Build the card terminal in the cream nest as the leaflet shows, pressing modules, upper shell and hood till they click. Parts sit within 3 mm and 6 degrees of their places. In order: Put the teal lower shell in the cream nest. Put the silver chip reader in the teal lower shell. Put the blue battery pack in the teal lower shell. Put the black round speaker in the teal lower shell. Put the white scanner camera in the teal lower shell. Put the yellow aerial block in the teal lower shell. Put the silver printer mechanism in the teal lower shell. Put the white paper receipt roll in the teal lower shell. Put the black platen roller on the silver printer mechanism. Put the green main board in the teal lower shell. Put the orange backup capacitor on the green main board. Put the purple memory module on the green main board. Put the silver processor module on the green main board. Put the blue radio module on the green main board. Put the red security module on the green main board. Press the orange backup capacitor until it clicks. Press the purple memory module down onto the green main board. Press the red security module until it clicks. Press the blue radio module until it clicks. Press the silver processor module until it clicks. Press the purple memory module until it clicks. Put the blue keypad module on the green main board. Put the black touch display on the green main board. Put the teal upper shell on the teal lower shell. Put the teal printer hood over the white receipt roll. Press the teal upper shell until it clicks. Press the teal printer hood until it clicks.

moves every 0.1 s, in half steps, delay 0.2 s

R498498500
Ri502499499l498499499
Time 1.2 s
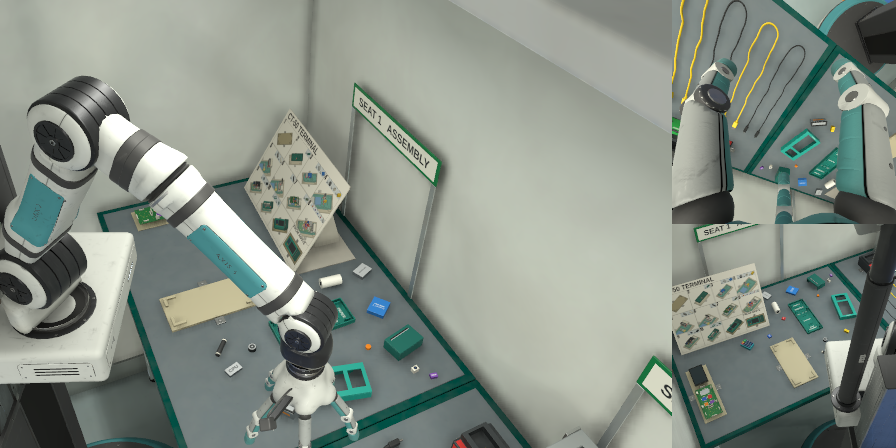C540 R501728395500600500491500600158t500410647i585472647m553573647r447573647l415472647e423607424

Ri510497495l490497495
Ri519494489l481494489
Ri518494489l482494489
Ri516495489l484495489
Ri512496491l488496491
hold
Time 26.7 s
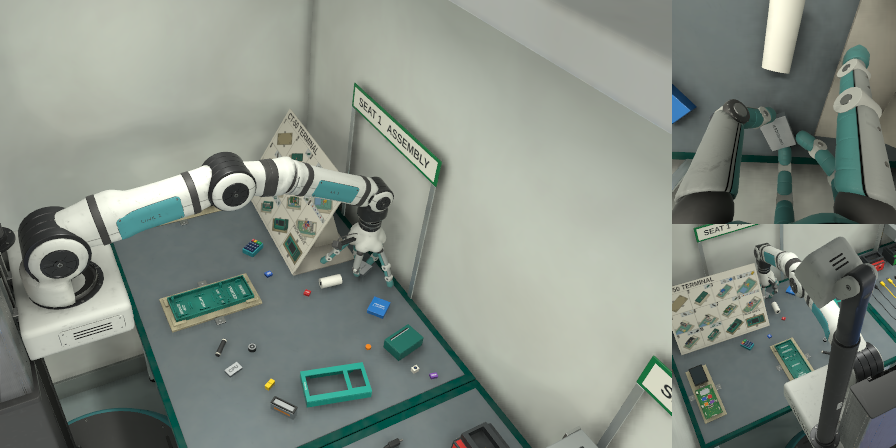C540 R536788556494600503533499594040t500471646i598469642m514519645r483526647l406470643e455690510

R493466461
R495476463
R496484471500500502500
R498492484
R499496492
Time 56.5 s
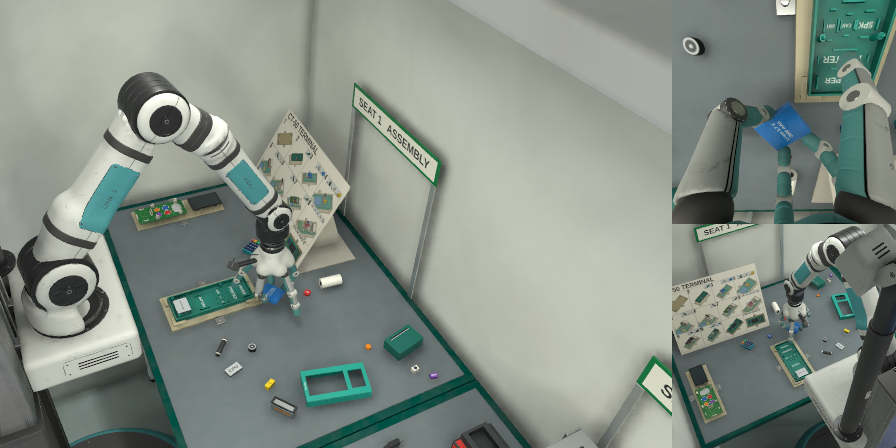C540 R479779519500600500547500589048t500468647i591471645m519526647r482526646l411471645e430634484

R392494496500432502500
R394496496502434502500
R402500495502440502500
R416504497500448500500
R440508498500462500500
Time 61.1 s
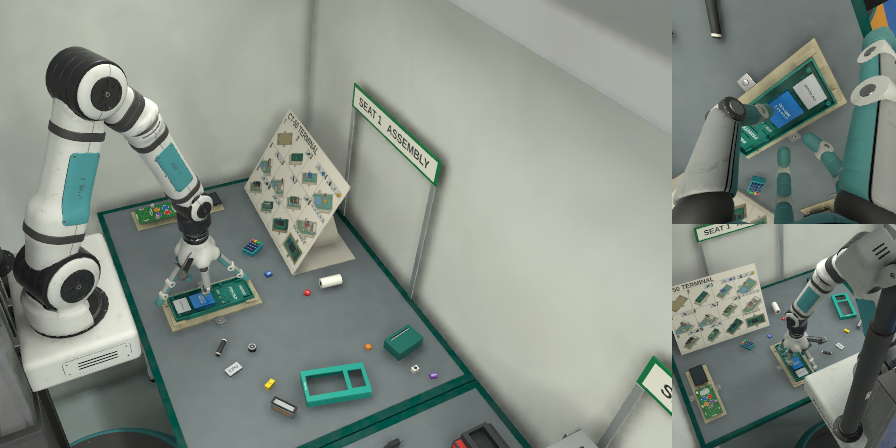C540 R434774518500600500453499589051t500466647i609464632m519527647r480527646l394465635e406622479

Rt500484504m510513504r490513504
Rt500467505i501500500m522529505r479529505l499500499
Rt500453500m527537500r472539500
Rt500463497m524533496r476533496
Rt500476495
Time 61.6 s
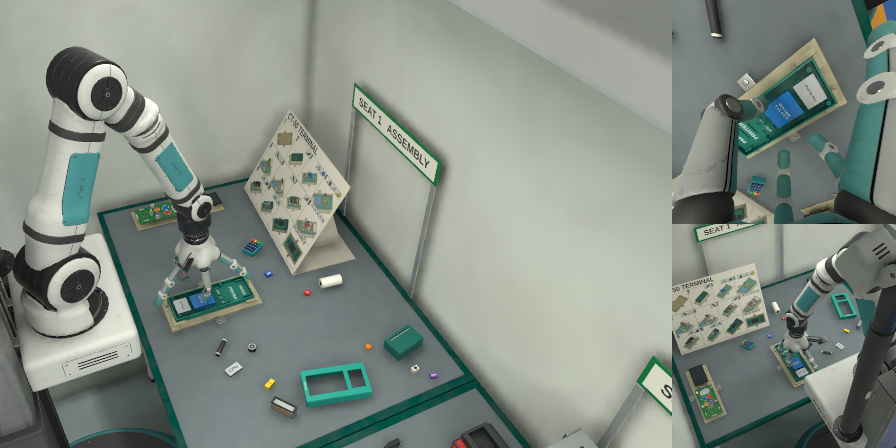C540 R434774518500600500454499589082t500450651i613463629m529539651r471539651l388464630e406622479

hold
hold
hold
hold
R501498496t500507500m498498500r502498500
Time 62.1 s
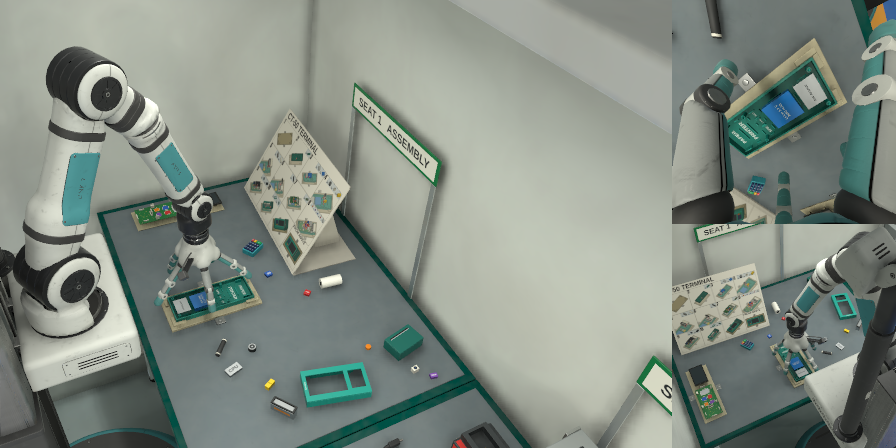C540 R434774518500600500453499589158t500411647i613463629m553572647r448572647l388464629e406622479

R503500494500502500500t500510500m496495500r504495500
R505500495500504500500t500511500m495493500r506493500
R505500495500504500500t500509499m494492499r506492499
R505500493500504500500t500507499m494492499r506492499
R505500491500506500500t500505499m494492499r506491499
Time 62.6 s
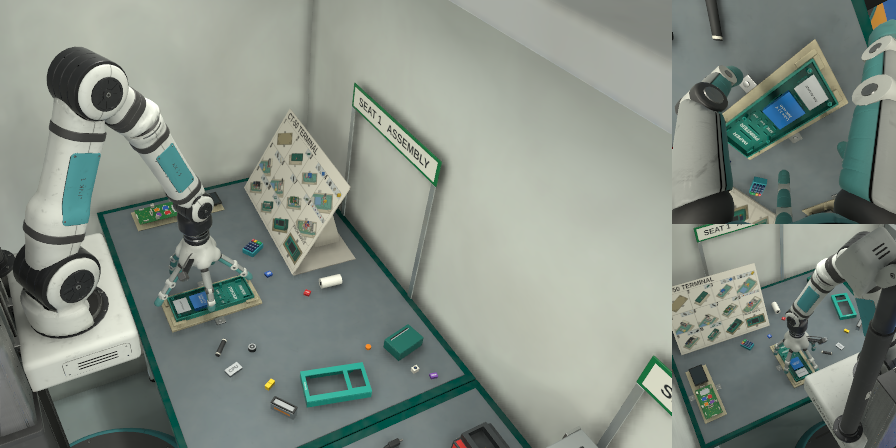C540 R435774517500600500454500589151t500418647i613463629m550568648r450568647l388464629e406622479

R508500489500506500500t500505500m494492500r506491500
R509502489500508500500t500505500m494492500r506491500
R512502487500510498500t500507500m494491500r507491500
R512502487500510498500t500507500m493491500r507491500
R510502485500510500500t500508500m493491500r507491500
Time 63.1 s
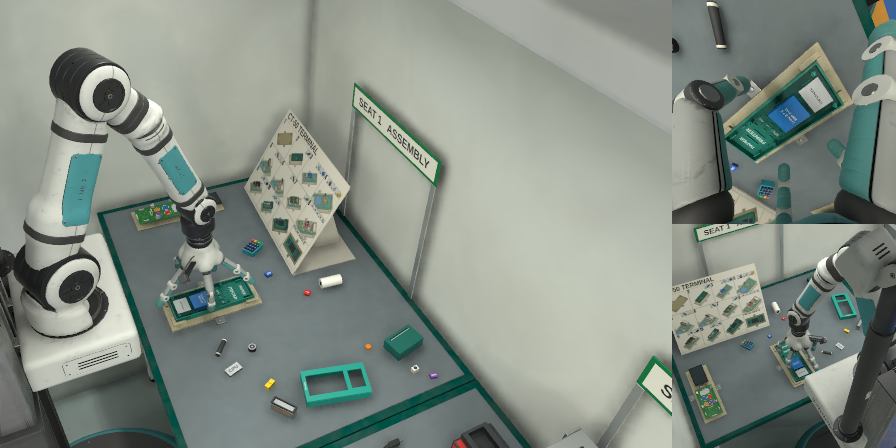C540 R437775515499600500460500592120t500430646i613463629m540554647r461554646l388464629e407622478

R512502485500510500500t500508500m493491500r507490500
R512502485500510500500t500508500m493490500r507490500
R512502485500510500500t500508500m493490498r507490497
R514502484500512500500t500509501m493490494r507491493
R514502484500512500500t500510500m493491490r506491490
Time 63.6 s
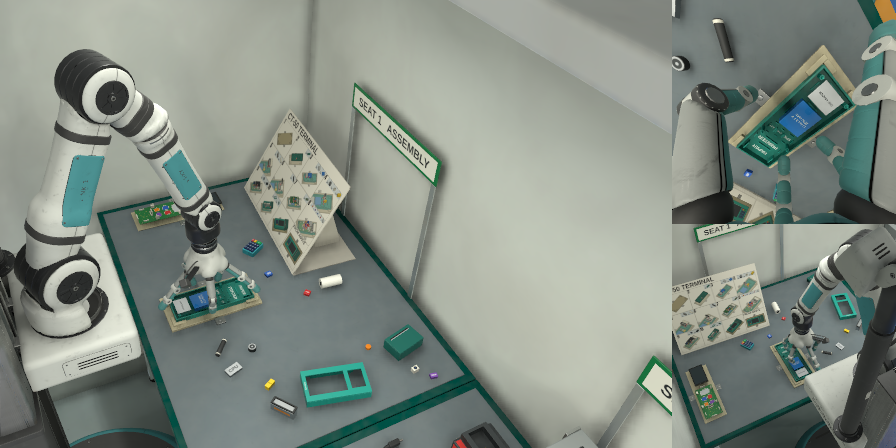C540 R440776512500600500469500595089t500442646i613463629m530541647r471540646l388464629e409622478

R514502484500512500500t500510498m494491488r506492489
R514502484500512500500t500511494m494492492r506492493
R512502485500510500500t500511491m494492496r506491497
R512502485500510498500t500511489m494491499r506491499
R514502484500512498500t500510491m496495499r503495499
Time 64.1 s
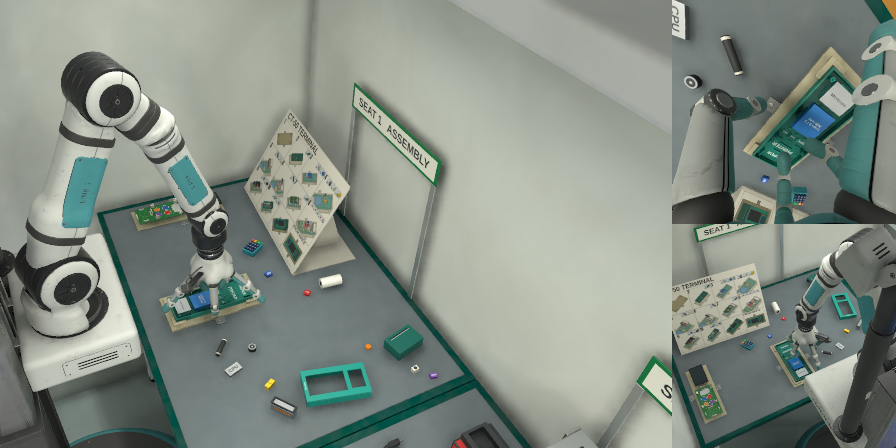C540 R444777508500600500480500598055t500457644i613463629m519526634r481526634l388464629e412623477

R514504484500512500500t500510495m497495499r503496499
R514504484500510500500t500508498m498497499
R512502485500510500500t500506500
R512502485500512500500t500505500m499499500r501499500
R512502483500512500500t500502500
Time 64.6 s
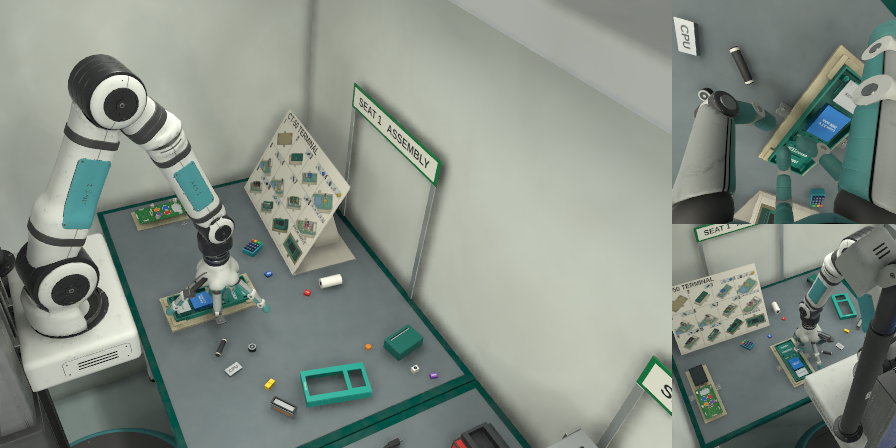C540 R448778505500600500490500600030t500474633i613463629m513517632r487517633l388464629e415624476

R512502483500510500500t500504497i499501501m498497498r502497498l501500501
R514502484500510500500t500501500i500501500m500499500r501500500l499500500
R514502486500512500500t500502499m499499499r501499499l500500501
R512502485500512500500t500505498i496501504m497496498r503496498l505501504
R512502483500510500500t500501501i501499499m500501501r499501501l501500500
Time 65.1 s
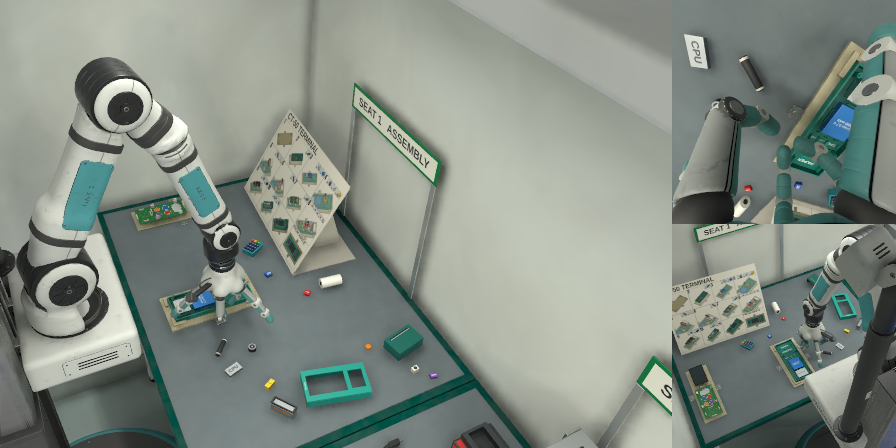C540 R452779501500600500501500600023t500479631i612464630m511515631r489515632l388464629e417624475

R514502484500510498500i501499499l498499498
R514502486500510498500m502503502l493498494
R512502485500510500500l496499496
R512502485500512500500
R512502485500512500500l498500498
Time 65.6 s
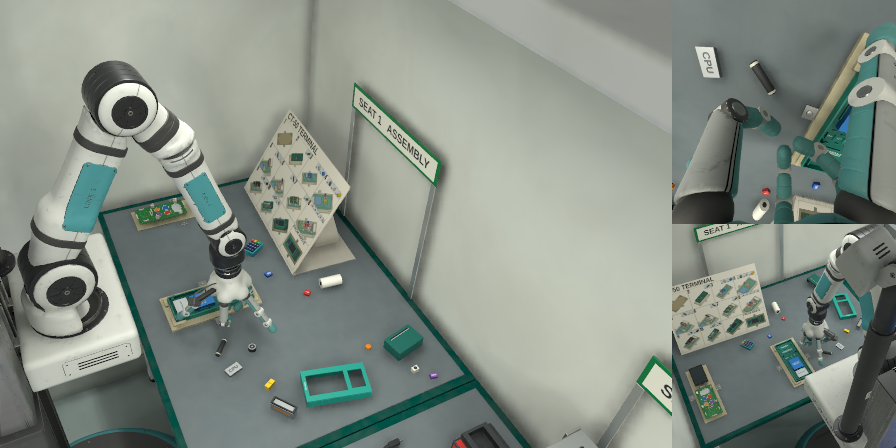C540 R456780497500600500511500599022t500481632i612464630m511515632r489516632l389464631e420625474

R512502485500510500500l498499498
R512502485500510500500
R512502485500510500500l496499496
R510502485500510500500
R510502485500510500500
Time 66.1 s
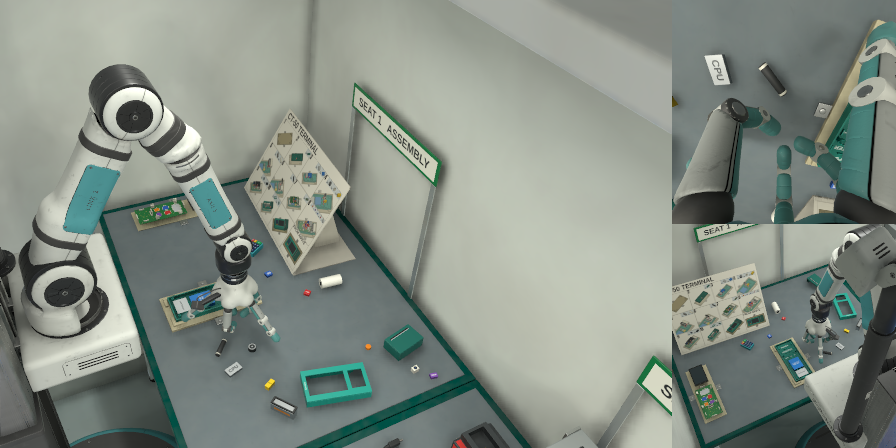C540 R460781494500600500522500598024t500480633i612464630m512516633r488516633l390464632e422626473

R514502486500512500500l497499497
R523506477500518500500
R531512466500526500500
R531516466500526500500
R526516473500520498500
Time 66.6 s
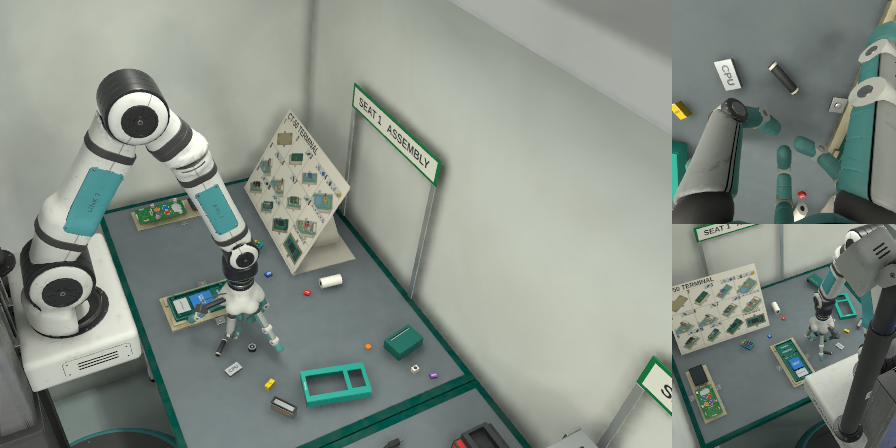C540 R463782491500600500532500595024t500480633i612464630m512516633r488516633l389464631e426627471

R516516482500514498500
R509516489500508500500
hold
hold
hold
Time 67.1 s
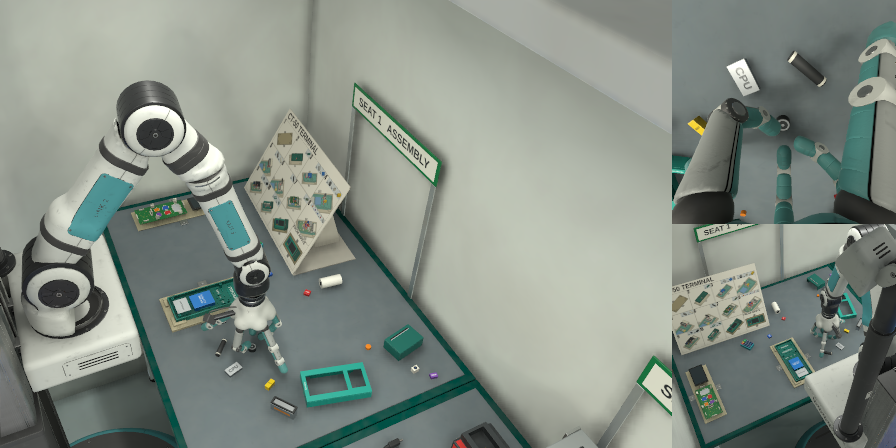C540 R470787484500600501549500587024t500480633i612464630m512516633r488516633l389464631e433631469

hold
R498512498
R499524496
R498524498
R498514498
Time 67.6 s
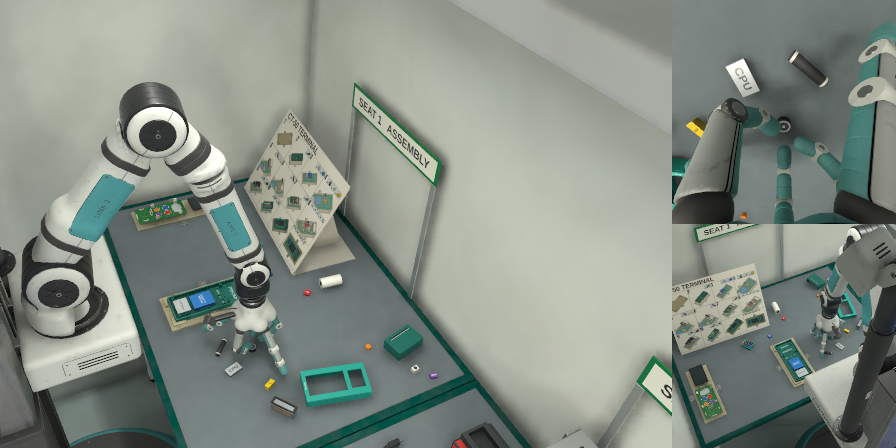C540 R470788484500600500549500587024t500480633i612464630m512516633r488516633l389464631e434632470

R498506498
hold
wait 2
Rt500504500m498497500r502497500l498499498
Rt500505500m497496500r503496500
Rt500505500m497496500r503496500
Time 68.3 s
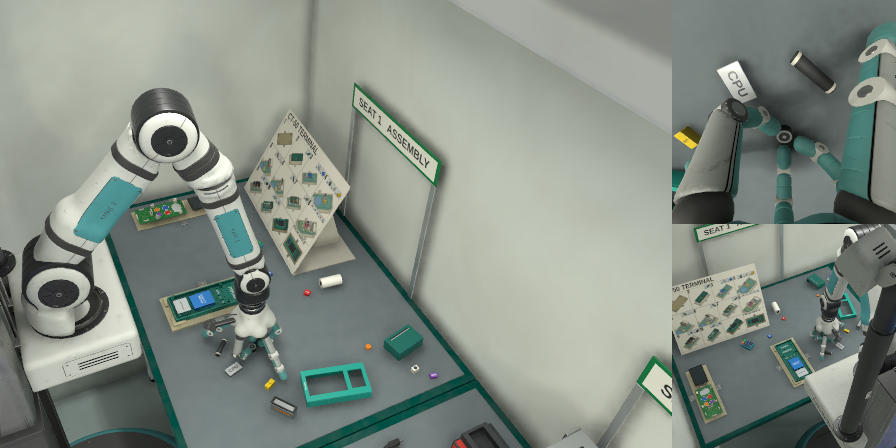C540 R470792484500600500549500587024t500480633i612464630m512516633r488516633l389464631e437634471

R498498498t500505500m497496500r503496500
Rt500500499m500500499r503496500
Rt500501498m499498498r501499499
Rt500503497i499500501m498497497r501498497l502501502
Ri496501503l504501504
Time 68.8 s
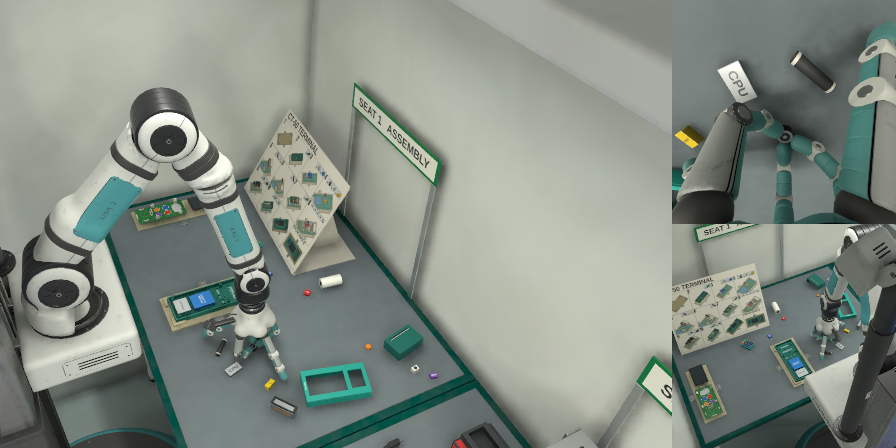C540 R470792484500600500549500587015t500485633i612464630m509513633r492512634l387463629e437634471

Rt500503499i496501504m499498499r501499499l505501504
Ri496501503l504501503
Ri495502504m499497499l503501502
Ri495502504l505502504
Ri495502504l506502504
hold
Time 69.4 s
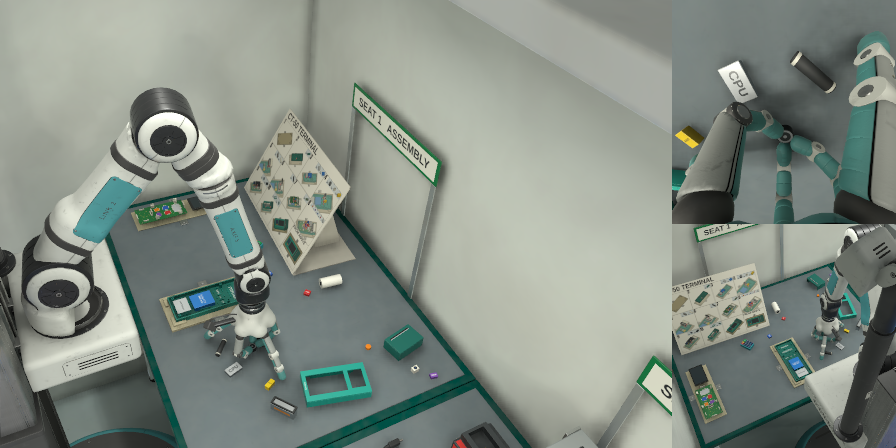C540 R470792484500600500549500587014t500485633i606466635m509513633r492512632l394465635e437634471

Ri497501502l504501503
hold
hold
R498498500i499500501
R498494500
R498488498
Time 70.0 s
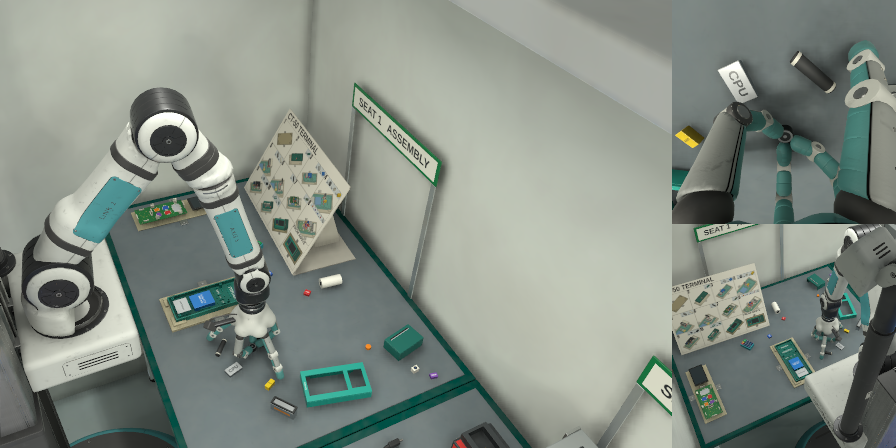C540 R470792484500600500549500587014t500485633i601467639m509513633r492512632l400467639e437634471

R498478500500502500500t500503498i501500499
R493466505500506500500
R483458524500518500500
R469456548500536500500i499500500r501498498
R459464567500550500500
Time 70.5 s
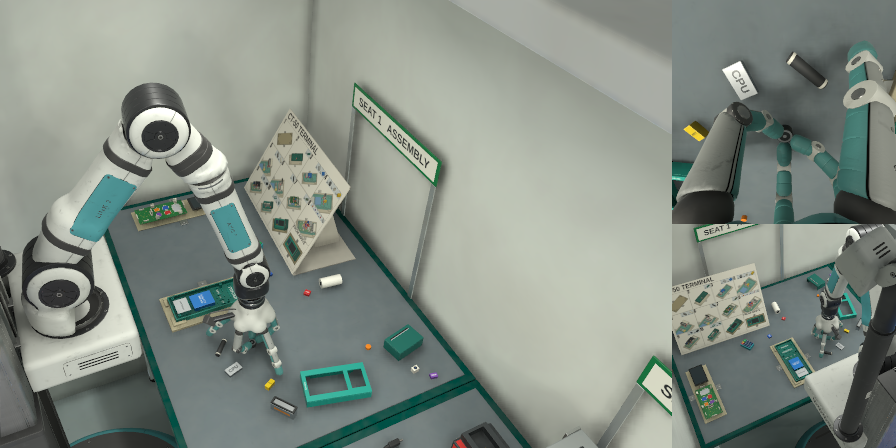C540 R470787484500600500551500586014t500485633i601467639m509513633r492512633l400467640e433631470

R449478578500556500500
R447488582500560500500
R449494584502562500500
R449498582502562500500
R449500578502560502500
